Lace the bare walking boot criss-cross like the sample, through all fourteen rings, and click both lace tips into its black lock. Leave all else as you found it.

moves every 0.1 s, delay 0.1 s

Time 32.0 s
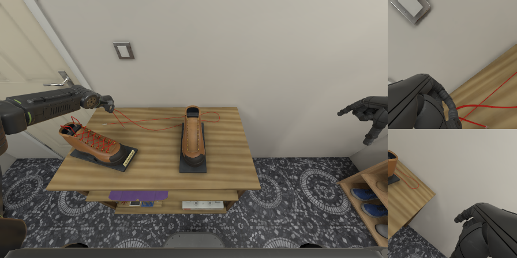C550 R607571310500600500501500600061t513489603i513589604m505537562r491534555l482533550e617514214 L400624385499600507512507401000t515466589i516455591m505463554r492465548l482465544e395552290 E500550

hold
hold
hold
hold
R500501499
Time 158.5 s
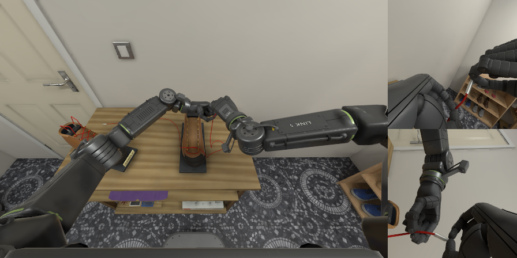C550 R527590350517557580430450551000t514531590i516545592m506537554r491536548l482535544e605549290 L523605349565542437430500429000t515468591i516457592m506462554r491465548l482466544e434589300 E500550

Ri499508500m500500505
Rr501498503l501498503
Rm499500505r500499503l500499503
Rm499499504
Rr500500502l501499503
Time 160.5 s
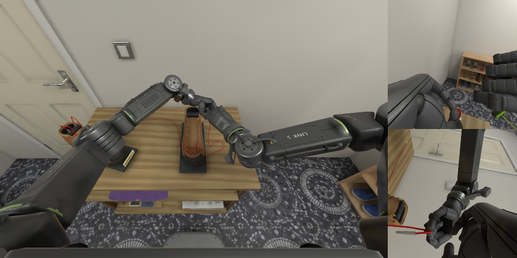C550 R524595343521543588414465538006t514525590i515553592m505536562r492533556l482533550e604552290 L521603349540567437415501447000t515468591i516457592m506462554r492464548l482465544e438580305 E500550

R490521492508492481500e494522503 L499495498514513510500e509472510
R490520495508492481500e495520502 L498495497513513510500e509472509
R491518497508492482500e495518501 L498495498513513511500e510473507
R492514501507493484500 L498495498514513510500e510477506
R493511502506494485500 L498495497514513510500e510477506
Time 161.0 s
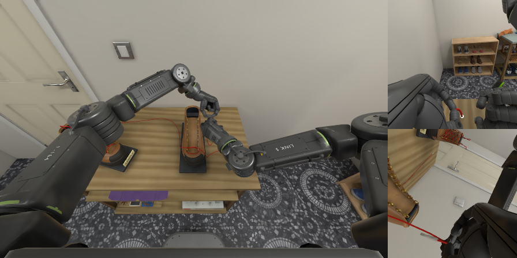C550 R520603341520525595404488524006t514525590i515553592m505536562r492533556l482533550e602562292 L520602349516584448406496465000t515468591i516457592m506462554r492464548l482465544e441568310 E500550

R495508503505495489500 L498496497514514510500e511477505
R496504503503497492500 L498496497513513511500e510477503
R498502502502498496500 L498496497512512510500
R499500500 L499497497511510508500
L499497497508508506500e506486501
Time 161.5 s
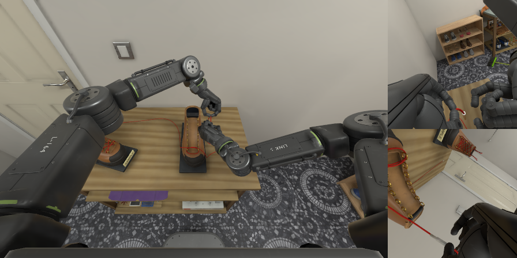C550 R518606343518517597402500518006t514525590i515553592m505536562r492533556l482533550e599562294 L519601349493593465402487483000t515468591i516457592m506462554r492464548l482465544e444558311 E500550

L499498498505506504500
L498498499503503502500
hold
hold
L499500498
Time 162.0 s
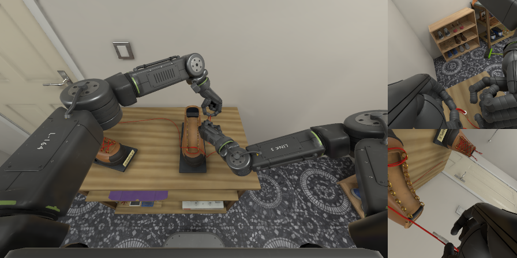C550 R518606343518517597402500518006t514525590i515553592m505536562r492533556l482533550e600562294 L518601349487595472402483488000t515468591i516457592m506462554r492464548l482465544e445554312 E500550

hold
hold
hold
hold
R499500502501500500500
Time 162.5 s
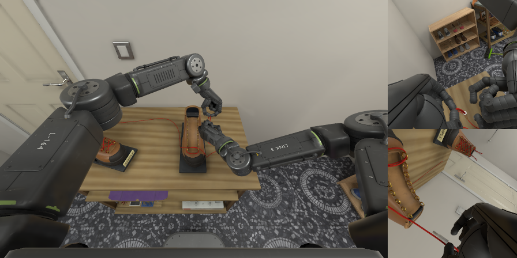C550 R518606343518517597402500518006t514525590i515553592m505536562r492533556l482533550e600562294 L518601349487595472402483488000t515468591i516457592m506462554r492464548l482465544e445554312 E500550

R499500505502500500500
R499501509503500501500
R499501510503500501500
R499501509503500501500
R499500506
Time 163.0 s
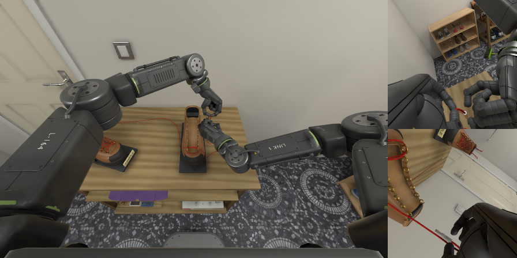C550 R518606347517514597402499518006t514525590i515553592m505536562r492533556l482533550e599563294 L518601349487595472402483488000t515468591i516457592m506462554r492464548l482465544e445554312 E500550

R499500503
hold
hold
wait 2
Rt500504500i500494500
hold
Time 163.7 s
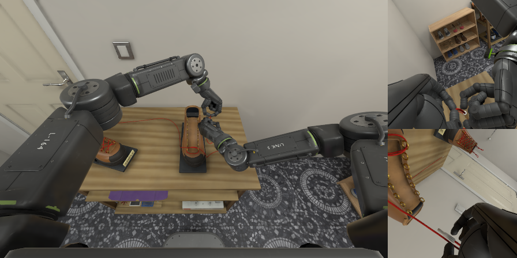C550 R518607348517513598402498518006t514526590i515553592m505536562r492533556l482533550e599563294 L518601349487595472402483488000t515468591i516457592m506462554r492464548l482465544e445554312 E500550

Rt500504500i500494500
Ri501494499
Rt500502500i501494499
Rt500498500i500499499
Rt501502498i501498498m500501500r500500499
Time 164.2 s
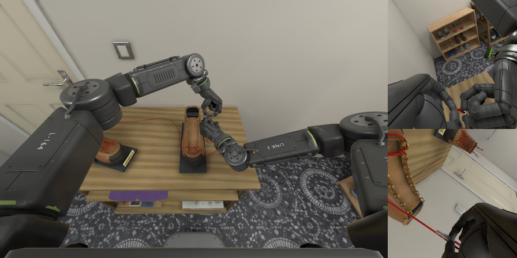C550 R518607348517513598402498518000t514529591i516545592m505536562r492533556l482533550e599563294 L518601349487595472402483488000t515468591i516457592m506462554r492464548l482465544e445554312 E500550

Rt501504497i500497497m500500498r500500497l500500498
Rm500500497
Rt501504499l501500498
Ri501497499m500500497r500500498l501500498
Rr500500498
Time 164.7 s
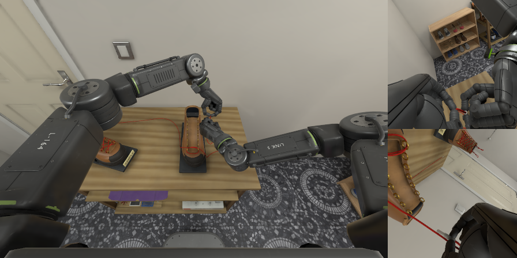C550 R518607348517513598402498518000t515530590i516545591m505536559r492533553l482533548e599563294 L518601349487595472402483488000t515468591i516457592m506462554r492464548l482465544e445554312 E500550

Rm500500497r500500498l500500498
Ri500496499r500500498l500500498
Li501504497m500500501r500500501l500500501
Rt500504498m500501498r500501498l500501499 Lt500500498i500499498m500500503r500502502
Lt500504499i499493499m500500504r500501505l501501504
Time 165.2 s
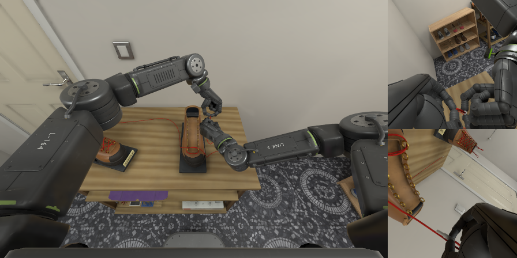C550 R518607348517513598402498518000t515530590i516544592m505536556r492533550l482533545e599563294 L518601349487595472402483488000t515468591i516457592m506462554r492465548l482465544e445554312 E500550

Lt500506500i499491500m500501504r500501503l500501503
Lt500506501i499492501m499500503r500500502
Lr500500502l500500501
Lt500501500i500499500m500500504l500500501
Lm500500502l500500501
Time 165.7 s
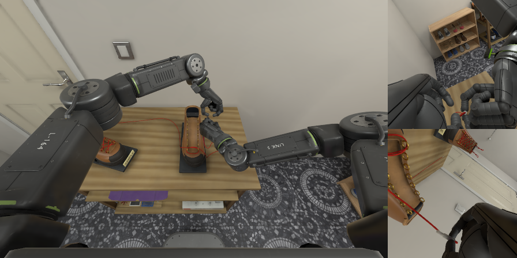C550 R518607348517513598402498518000t514530590i516544592m505537554r492534549l482534545e599563294 L518601349487595472402483488007t515474591i515447592m505463559r492466553l482466548e445554312 E500550

Lm500500502r500500502l500500501
Lm500500501l500500501
hold
hold
Ll501501501
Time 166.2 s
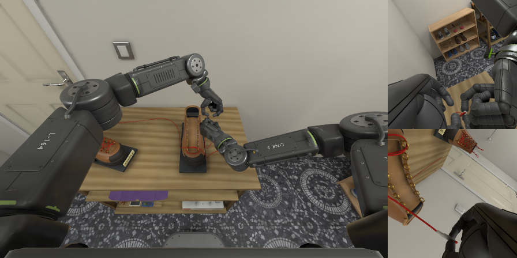C550 R518607348517513598402498518000t514530590i516544592m505537554r492534549l482534545e599563294 L518601349487595472402483488006t515474590i515447592m505463562r492466555l481467549e445554312 E500550

hold
hold
hold
hold
hold
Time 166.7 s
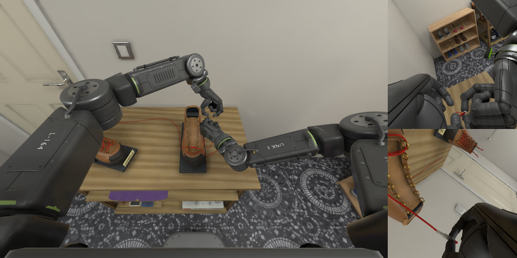C550 R518607348517513598402498518000t514530590i516544592m505537554r492534549l482534545e599563294 L518601349487595472402483488006t515474590i515447592m505463562r492466555l482467550e445554312 E500550

hold
hold
hold
hold
hold
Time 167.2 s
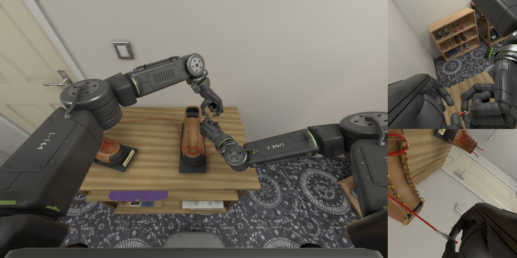C550 R518607348517513598402498518000t514530590i516544592m505537554r492534549l482534545e599563294 L518601349487595472402483488006t515474590i515447592m505463562r492466555l482467550e445554312 E500550

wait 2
R499500499498502503500 L497496500
R500501499495504506500 L494492502
R500503499492507509500 L491490503501498500500
R500504499490509512500 L489491503501496499500
R500505499488510513500 L488494502501494499500
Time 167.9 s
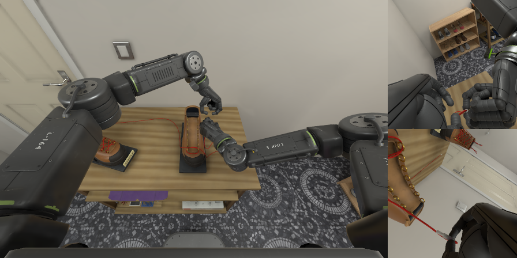C550 R518607348521519596403493522000t514530590i516544592m505537554r492534549l482534545e598565294 L517599350487595472402483487006t515474590i515447592m505463562r492466555l482467550e444553311 E500550

R500504500487510514500 L487497501502491498500
R501505500487510514500e497503501 L487501500503488498500e477497497
R501505500487510515500e497503501 L486504499503486497500
R501505500487510515500e498502501 L486506499504484497500
R501505500487510515500 L485508498504483497500
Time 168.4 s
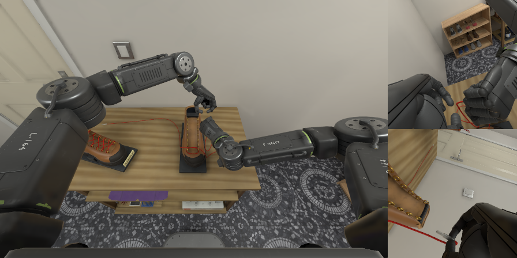C550 R519611348528542586411479540000t514530590i516544592m505537554r492534549l482534545e597567294 L512599351494596474405486473006t515474590i515447592m505463562r492466555l482467550e435552310 E500550

R502505500487510514500 L485508498504482497500
R502505500487510514500 L486508497504482497500
R502505501488510514500 L486509496504482497500
R502505501487510514500 L487509497504482497500
R503505501487511514500 L487509497504482497500e481494492
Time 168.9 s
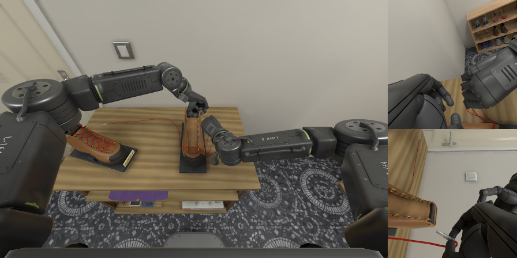C550 R520614349528565571424469558000t514530590i516544592m505537554r492534549l482534545e597569294 L506602351505598480416493447006t515474590i515447592m505463562r492466555l482467550e422551307 E500550

R503505501487511515500 L487508497504483497500e484493493
R503505501487510515500 L487508496504483497500
R503506500487510515500 L486509496504482497500
R503507500488510514500 L487509496504482497500
R503509501488510514500 L487509497504482497500
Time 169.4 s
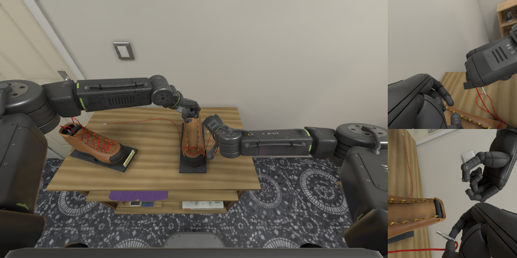C550 R521618349521583551443468575000t514530590i516544592m505537554r492534549l482534545e598571292 L500607351514598489433501426006t515474590i515447592m505463562r492466555l482467550e413549303 E500550

R502514501487510514500 L487509497504482496500
R501518501487510515500 L488510497504482496500
R501522501487510515500e498509498 L489512496504483496500
R500524501487510514500 L491514496505483496500
R500526501487510514500 L495519495506484496500e497524496
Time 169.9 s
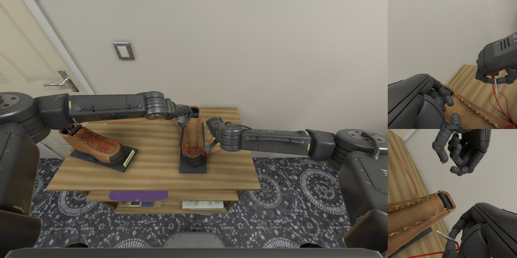C550 R522625349507595531463473589000t514530590i516544592m505537554r492534549l482534545e599575291 L495612350521598499456509410006t515474590i515447592m505463562r492466555l482467550e407555300 E500550

R500526500487511514500 L499523495507484495500e501528497
R501527500487511515500 L505531494508485494500
R501527500487510515500t502504499i501496497r500501499l500501499 L510536493509486493500
R501527500487510515500 L513539492510488492500
R501527501488510514500 L514537493509489493500
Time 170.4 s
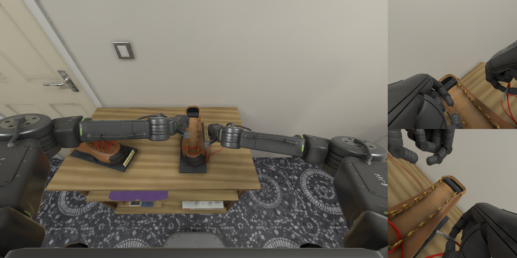C550 R521637349488599512483486598000t514530590i516544592m505537554r492534549l482534544e598580289 L495623349527595515480521404006t515474590i515447592m505463562r492466555l482467550e408569298 E500550

R500526501488510514500 L512535494508491494500e517538494
R499526500489509513500 L511532496506493496500
R496523500490508511500e492509500 L510528498505496497500
R492519500493506508500e490508502 L509524500
R489514500496504505500 L507519501502499499500
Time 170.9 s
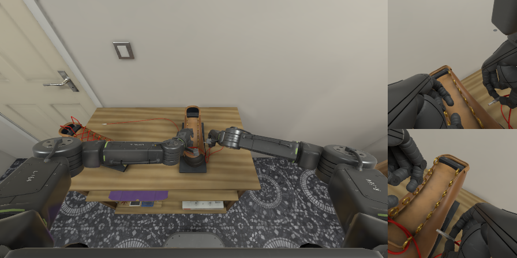C550 R520649349468595497499503600000t515530591i516544591m505537554r492535548l482535544e596586287 L501639347532590529495532406006t515474590i515447592m505463562r492466555l482467550e415586295 E500550

R488510500498502503500 L505515501
R490506500 L503510500
R492503499 L502506500
R496501499 L502503499
hold
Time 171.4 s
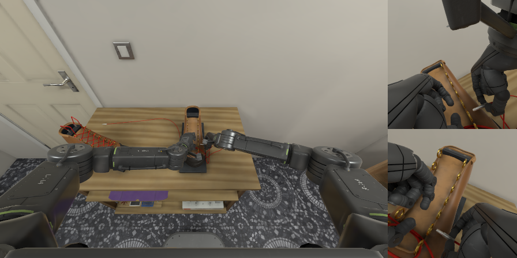C550 R516654350463593494502507600000t515530591i516544591m505537554r492535548l482535544e592589288 L503645348533589531496534406006t515474590i515447592m505463562r492466555l482467550e418590294 E500550

hold
hold
hold
hold
R499499499502500496500 L500501500
R498498499504500492500 L500503501501500499500
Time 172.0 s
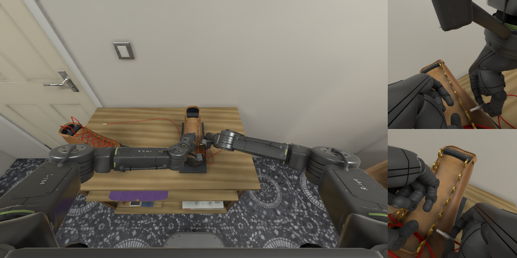C550 R515654350463593494502507600000t515530591i516544591m505537554r492535548l482535544e591589288 L504646348533589531496534406006t515474590i515447592m505463562r492466555l482467550e419591294 E500550

R495497498505501490500 L501506501502500498500
R494497498505501491500 L501507501503500498500
R492498498503501493500 L502508500503500498500
R491498499 L502508501503500497500
R490498499 L503507501503500497500
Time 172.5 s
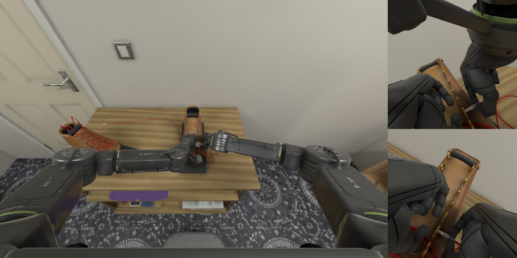C550 R514654350475597500503501600000t515530591i516544591m505537554r492535548l482535544e588590290 L504649349535587534497537407006t515474590i515447592m505463562r492466555l482467550e420593293 E500550

R491498499 L503507501503500498500
R492498499 L502505501502500498500
R495499499 L501504500
L500502499501500499500
L500500499
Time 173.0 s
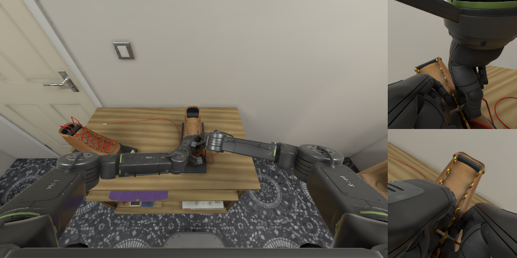C550 R510653350476597500504501600000t515530591i516544591m505537554r492535548l482535544e585591291 L505652350538585536498540408006t515474590i515447592m505463562r492466555l482467550e421596291 E500550

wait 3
Lt500498500i500503500
Lt500496500i500505500
Lt500496500i501505500
Lt500497500i501505500
Lt500498500i501505500
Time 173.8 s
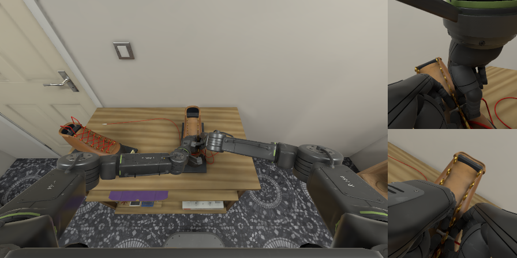C550 R510653350476597500504501600000t515530591i516544591m505537554r492535548l482535544e585591291 L505652350538585537498540409001t515471590i515451592m505463562r492466555l482467550e421597291 E500550

Lt500497500i500505499
Lt500497500i501505499
Lt500496500i500501500
Lt500499499i500503499
Lt501496497i501506496m500500497r500500498l500500498
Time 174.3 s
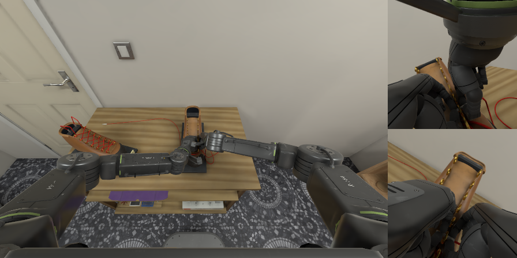C550 R510653350476597500504501600000t515530591i516544591m505537554r492535548l482535544e585591291 L505652350538585537498540409000t515468591i516456593m505463562r492466555l482467550e421597291 E500550

hold
Lr500500497l501500498
Lm500500497l501500498
Lt500495498r500500498
Lm500500497r500500498l500500498
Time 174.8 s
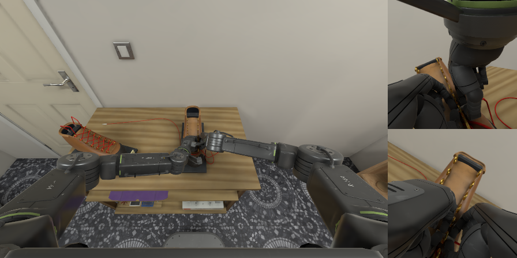C550 R510653350476597500504501600000t515530591i516544591m505537554r492535548l482535544e585591291 L505652350538585537498540409000t515468591i517456592m505463559r492466552l483467547e421596291 E500550

hold
Rt500505497i501496498 Lm500500498r500500498l500499498
Rt500503498i500499499m500500502r500500501l500500501
Rt499499499i499505500m500499505r500499503l501499503
Rt500497500i499508500m500499507r500499507l501498505 Lm500500499r500499499l500499499
